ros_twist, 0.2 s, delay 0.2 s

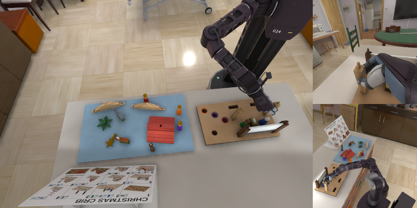R 528 -13 849, -27 67 -69, 93 37 -1, 17, tips 13 24 104, 20 53 105, 6 54 105, -9 36 48, -17 32 45. Base. Camera 1023 -386 1597, -45 -19 -87, -27 96 -7

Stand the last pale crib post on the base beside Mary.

twist: {linear: {x: 0.002, y: 0.002, z: 0.000}, angular: {x: 0.00, y: 0.00, z: 0.00}}
gripper: {position: 0.002}
thumb: {thumb_x: 0.000, thumb_y: 0.000, thumb_z: 0.000}
index: {index_x: 0.000, index_y: 0.000, index_z: 0.000}
middle: {middle_x: 0.000, middle_y: 0.000, middle_z: 0.000}
ring: {ring_x: 0.000, ring_y: 0.000, ring_z: 0.000}
little: {little_x: 0.000, little_y: 0.000, little_z: 0.000}
cmd_vel: {linear: {x: 0.000, y: 0.000}, angular: {z: 0.00}}
